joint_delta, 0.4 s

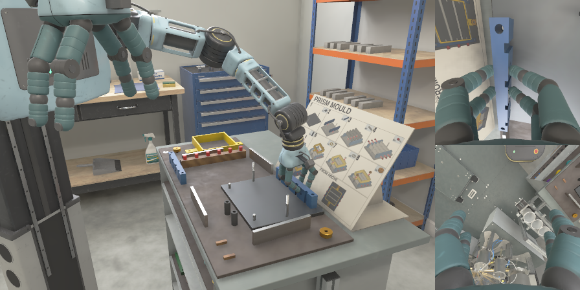R joints -43 133 60 104 -59 89 138, 428 -196 456, 0 0 -100, 0 100 0, 112, tips 19 -66 131, 19 66 131, -19 66 131, -19 -66 131. L joints 72 50 -110 68 -102 54 -107, 507 423 59, 9 16 -98, -69 -70 -18, 17, tips 18 9 130, 19 -24 131, -19 -24 132, -19 9 131. Torso joints 889. Base. Camera 710 -457 539, -44 82 -37, 89 46 -3

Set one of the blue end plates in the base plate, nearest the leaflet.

R502498500503500501501500 L559594500650468558541524t500515500i500492500m500493499r500515500 B500500500
